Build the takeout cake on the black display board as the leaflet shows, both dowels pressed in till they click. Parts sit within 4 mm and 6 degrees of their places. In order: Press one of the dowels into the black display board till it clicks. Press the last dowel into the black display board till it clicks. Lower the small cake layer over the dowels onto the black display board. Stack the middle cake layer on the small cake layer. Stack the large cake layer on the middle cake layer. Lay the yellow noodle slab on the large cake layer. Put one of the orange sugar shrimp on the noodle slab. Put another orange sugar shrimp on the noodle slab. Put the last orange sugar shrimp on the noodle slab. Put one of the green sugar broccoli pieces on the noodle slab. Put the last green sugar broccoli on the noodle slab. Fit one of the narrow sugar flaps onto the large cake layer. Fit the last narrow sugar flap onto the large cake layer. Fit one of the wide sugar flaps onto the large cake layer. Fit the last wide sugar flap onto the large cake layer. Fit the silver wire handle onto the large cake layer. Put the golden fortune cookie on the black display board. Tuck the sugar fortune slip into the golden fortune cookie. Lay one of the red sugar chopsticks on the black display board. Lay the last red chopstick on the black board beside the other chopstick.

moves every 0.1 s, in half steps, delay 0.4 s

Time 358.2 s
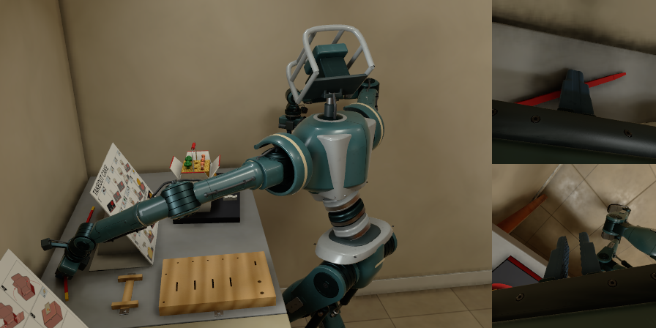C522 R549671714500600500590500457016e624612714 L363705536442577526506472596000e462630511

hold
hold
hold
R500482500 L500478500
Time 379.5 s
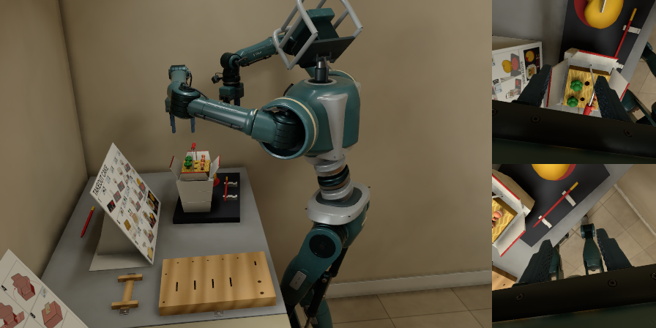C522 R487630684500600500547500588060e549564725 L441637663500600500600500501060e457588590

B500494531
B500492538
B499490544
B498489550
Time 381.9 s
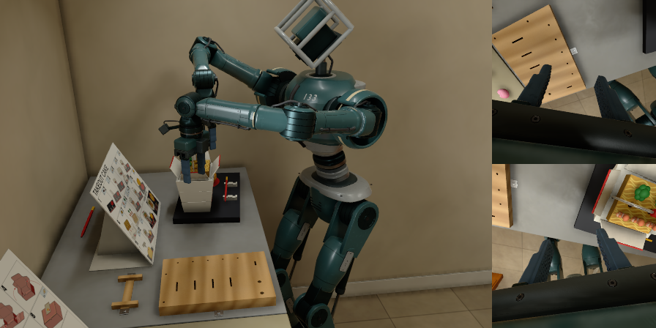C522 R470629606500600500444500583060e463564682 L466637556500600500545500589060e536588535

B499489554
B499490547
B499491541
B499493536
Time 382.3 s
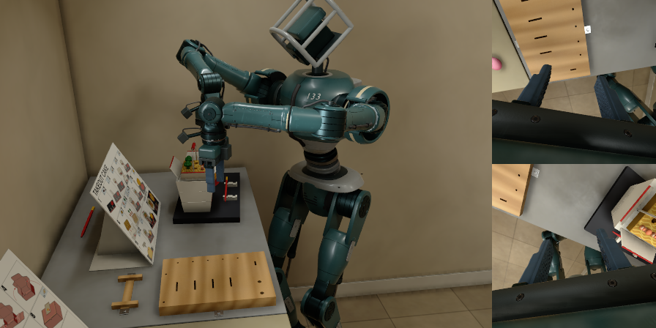C522 R476629591500600500428500570060e454564664 L483637542500600500526500596060e555588535

B499494529
B499495522
B500497515
B500499508
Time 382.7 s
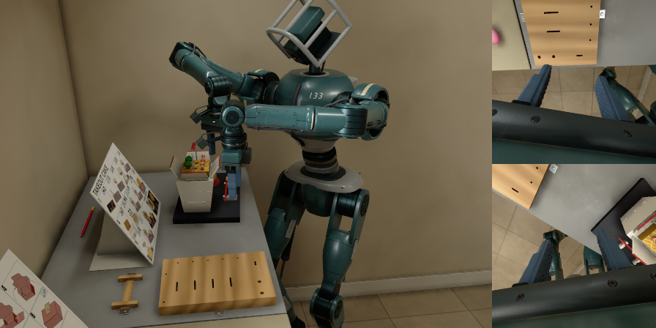C522 R482629582500600500419500559060e450564651 L496637534500600500513500599060e569588538

hold
hold
hold
hold
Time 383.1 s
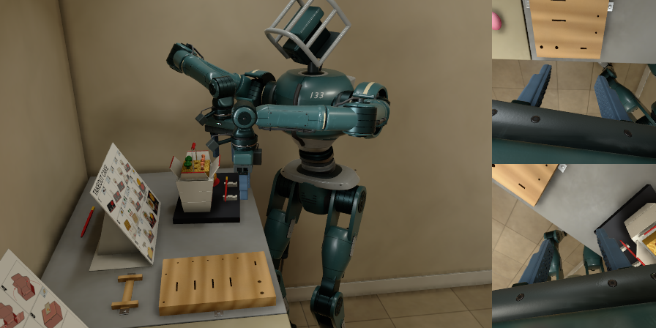C522 R485629579500600500416500554060e449564644 L502637531500600500506500600060e576588540

hold
hold
R500508500e500508500 L500508500e500508500
R500522500e500522500 L500522500e500522500
R500536500e500536500 L500536500e500536500
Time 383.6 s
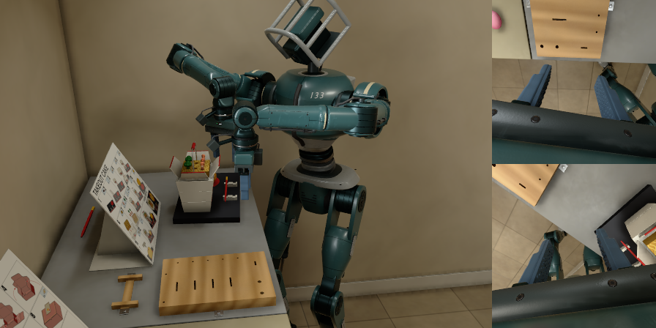C522 R485629578500600500416500554060e449564643 L502637531500600500506500600060e576588541

R500546500e499544498 L500546500e500544500
R500552500e499546498 L500552500e502546499
R500548500e499544498 L500550500e502546499
R500542500e500542500 L500544500e500542500
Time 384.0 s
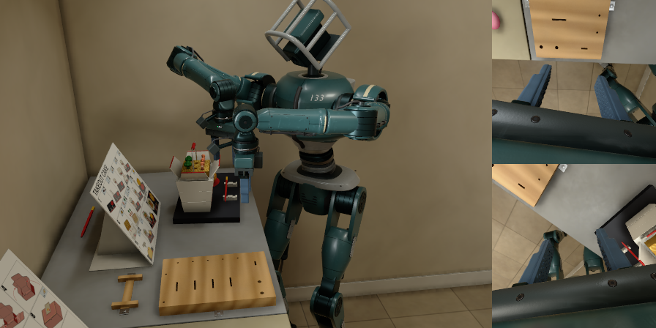C522 R486633578500600500416500554060e449566643 L502640531500600500506500600060e576590541

R500540500e500542500 L500540500e500540500
R500540500e500540500 L500540500e500542500
R500540500e500538500 L500540500e500540500
R500538500e500538500 L500538500e500538500
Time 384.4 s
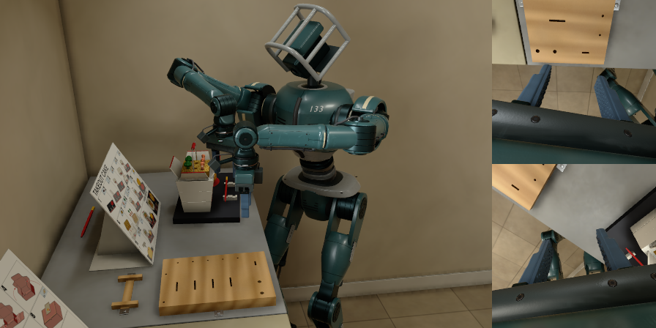C522 R485644578500600500416500554060e448576643 L502651531500600500506500600060e577600540

R500538500e500538500 L500536500e500538500
R500534500e501536502 L500534500e500536500
R500524500e503534503 L500526500e500532503
R500510500
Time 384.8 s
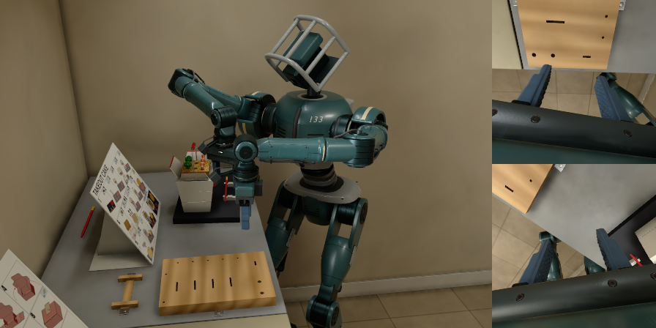C522 R485653578500600500416500554060e448585643 L502660531500600500506500600060e577609540

hold
hold
hold
hold
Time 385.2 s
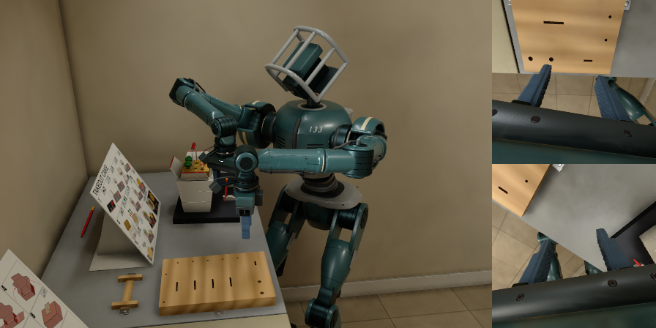C522 R485659578500600500416500554060e449593643 L502667531500600500506500600060e576617541

R493484504500510500500
R485464507500520500500
R478444511500532500500
R469432513500542500500
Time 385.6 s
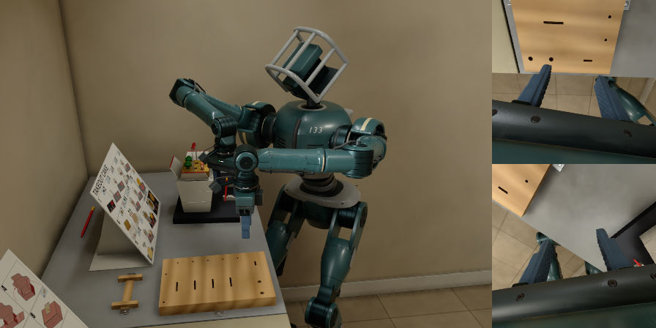C522 R485659578500600500416500554060e449594643 L502666531500600500506500600060e576617541

R463428515500546500500e507470536
R462430516500550500500
R460434518500552500500
R457438517501552502500
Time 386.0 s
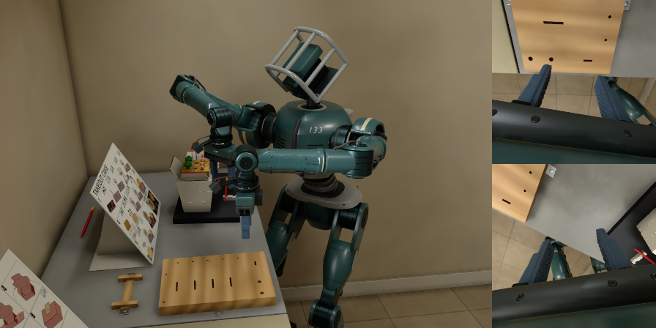C522 R482650580500600499427501569060e449591647 L502666531500600500506500600060e576617541

R451444520503554500500
R447450521500556500500e507484530
R443458522500558500500e506486532
R439462524500558500500e503492529
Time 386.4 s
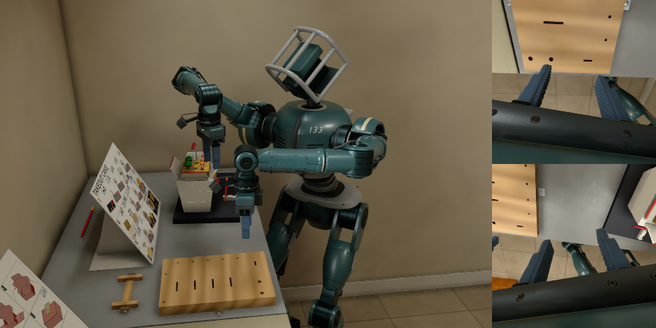C522 R473634584500600499458501591060e450586655 L502666531500600500506500600060e576617541

R435470525500558500500e499496527
R431476526501560502500e498498525
R428480529501562502500e496500524
R426484530500562500500e496502524
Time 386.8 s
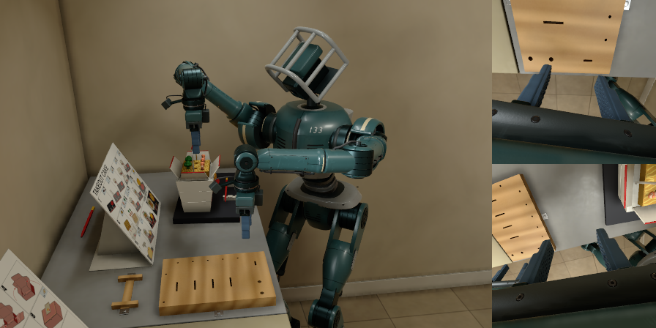C522 R461624589501600499500501600060e451583662 L502666531500600500506500600060e576617541

R423486533500564500500e497502521
R423488535501564502500e490512519
R424492537501564502500e484518516
R424494537500566500500
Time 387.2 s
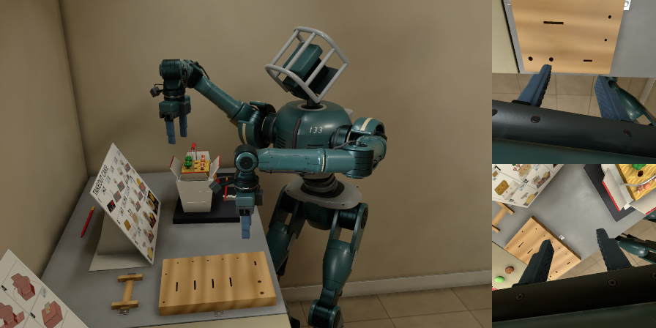C522 R446619595501600499545500589060e450582667 L502666531500600500506500600060e576617541

R424494540500568500500
R426496543501568502500e488516510
R426496543501568502500e486518509
R429498543500568500500e492510506
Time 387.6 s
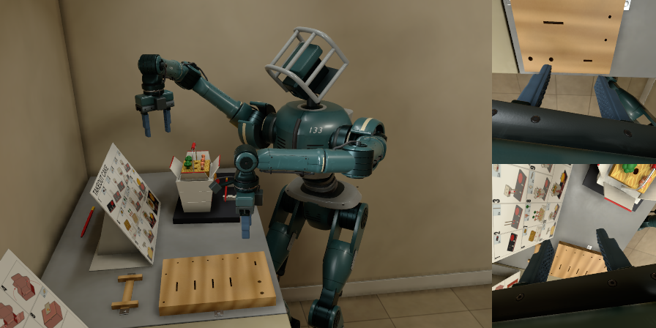C522 R429616603501600499582500557060e448585671 L502666531500600500506500600060e576617541

R432500546500568500500e495508507
R434500549501568502500e488516505
R436504548501568502500 L500500500
R439508548500568500500
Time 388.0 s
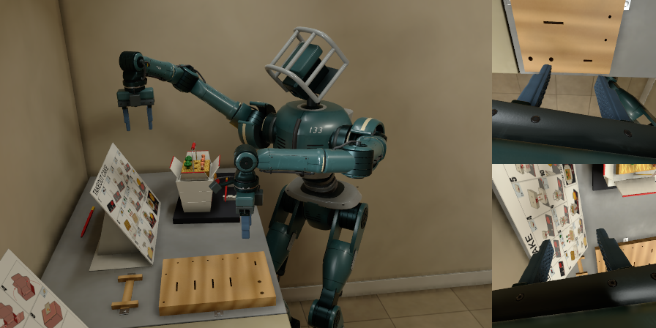C522 R412615612501600499600499508060e445588674 L502666531500600500506500600060e576617541

R441512551498568501500
R444516552498568501500e486522511
R444522554494568499500e486526517
R445526553490568500500
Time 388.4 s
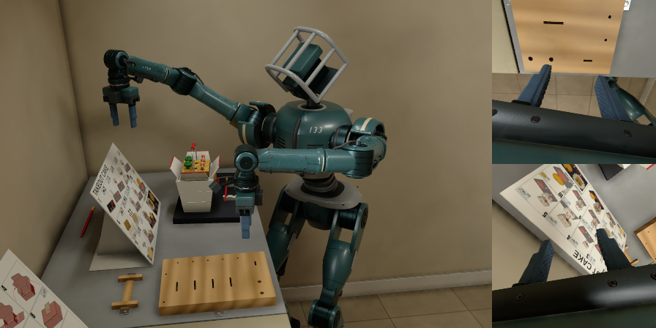C522 R398616623501600499590499456060e443591675 L502666531500600500506500600060e576617541

R448532553487568500500
R452536552486568499500e485536538
R455542553486566496500
R457548551485566494500
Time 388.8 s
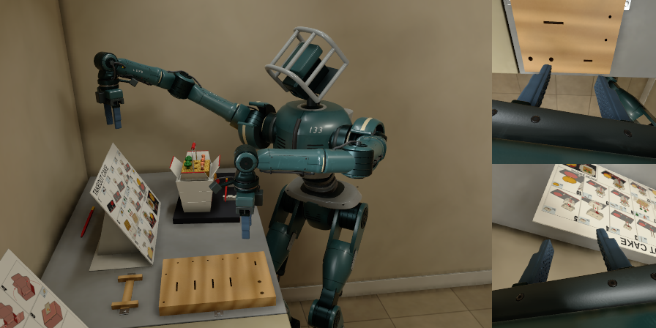C522 R386620635500600496556496417060e441595677 L502667531500600500506500600060e577617541

R461554548484564493500
R463558546482564491500
R466560541484562490500
R468562534483560488500
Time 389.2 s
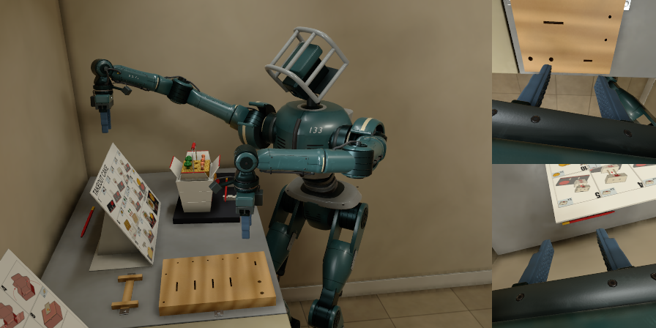C522 R375629646498599486508486401060e438602685 L502666531500600500506500600060e576617541

R470566527481560487500e495550528
R473568520480558485500
R476570512482556484500
R478570502480554483500
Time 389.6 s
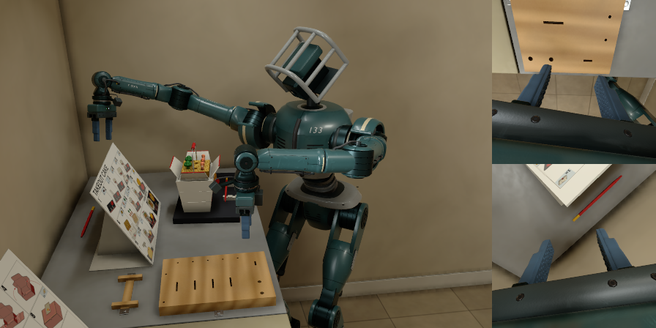C522 R367642656495597475460475412060e437611694 L502666531500600500506500600060e576617541

R481572493480552483500
R481574487481552480500
R485572479481548480500
R487574475482546478500
